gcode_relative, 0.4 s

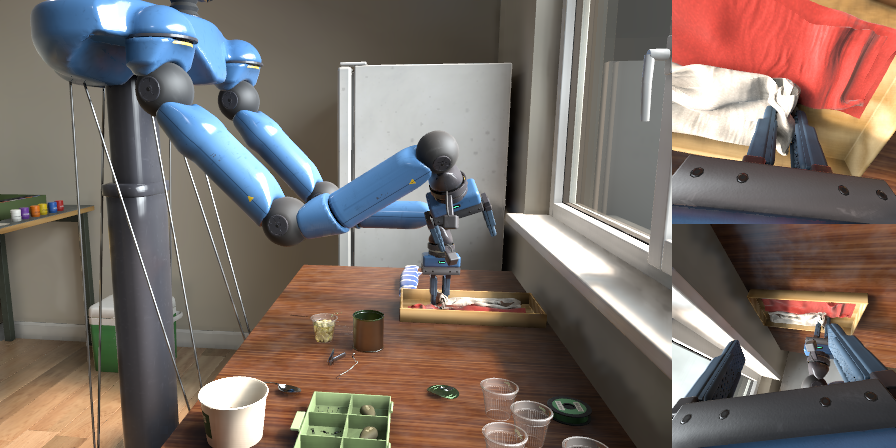R 685 -156 1001, 28 57 -77, -94 0 -34, 94. L 642 140 772, 0 0 -100, -99 -11 0, 20. Base. Camera 619 -1282 1215, -17 97 -17, 98 17 0

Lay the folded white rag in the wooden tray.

T2 G91 G1 X-6.5 Y-1.4 Z-0.8 A0.0 B0.3 C0.2 S33.7
